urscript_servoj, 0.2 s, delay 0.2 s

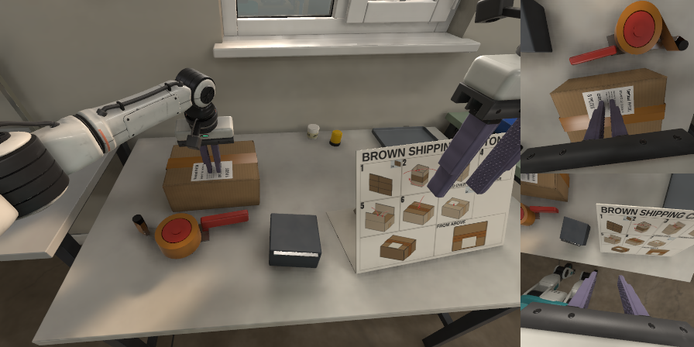R joints 122 59 -98 110 113 -103 -134, 389 -280 338, -1 0 -100, 10 -99 0, 50. L joints 82 12 -82 49 72 -80 43, 661 131 129, 21 2 -98, -11 99 0, 12. Torso joints 384. Base. Head 0 43. Camera 152 0 579, 73 0 -68, 0 -100 0
servoj([2.1373, 1.0348, -1.7072, 1.9216, 1.9700, -1.8063, -2.3317]) # right
rq_move(156) # right
servoj([1.4299, 0.2140, -1.4333, 0.8549, 1.2577, -1.4034, 0.7524]) # left
rq_move(231) # left
set_torso([0.384])
set_base([0.000, 0.000, 0.0000])
set_head([-0.0002, 0.7497])

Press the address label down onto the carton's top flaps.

servoj([2.1385, 1.0342, -1.7067, 1.9228, 1.9708, -1.8071, -2.3299]) # right
servoj([1.4419, 0.2567, -1.4339, 0.8977, 1.2691, -1.4188, 0.7518]) # left
